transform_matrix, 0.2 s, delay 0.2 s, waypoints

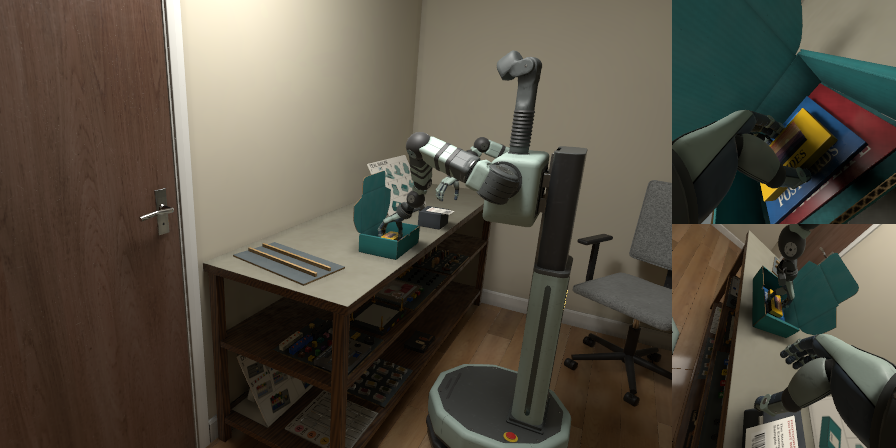R 360 -313 946, 1 2 -100, 64 77 2, 62, tips 12 2 104, 17 77 106, 4 76 105, -10 77 102. L 497 -15 823, -1 0 -100, -100 0 1, 51, tips 13 -7 104, 18 -70 105, 3 -71 105, -10 -71 102. Base. Camera -178 1650 1413, 47 -83 -29, -87 -50 2
right matrix: -0.767 0.642 0.009 0.360 0.642 0.767 0.015 -0.313 0.003 0.018 -1.000 0.946; gripper: 0.062; thumb: 0.012 0.002 0.104; index: 0.017 0.077 0.106; middle: 0.004 0.076 0.105; ring: -0.010 0.077 0.102
left matrix: -0.002 -1.000 -0.007 0.497 -1.000 0.002 -0.001 -0.015 0.001 0.007 -1.000 0.823; gripper: 0.051; thumb: 0.013 -0.007 0.104; index: 0.018 -0.070 0.105; middle: 0.003 -0.071 0.105; ring: -0.010 -0.071 0.102
base: 0.000 0.000 0.000

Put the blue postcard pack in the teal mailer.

right matrix: -0.767 0.642 0.009 0.361 0.642 0.767 0.016 -0.313 0.003 0.018 -1.000 0.946; thumb: 0.013 0.002 0.104; index: 0.017 0.076 0.105; middle: 0.004 0.077 0.105
left matrix: 0.007 -1.000 -0.013 0.497 -1.000 -0.007 0.005 -0.014 -0.005 0.013 -1.000 0.816; gripper: 0.054; thumb: 0.013 -0.006 0.104; index: 0.018 -0.072 0.105; middle: 0.004 -0.072 0.106; ring: -0.011 -0.073 0.102
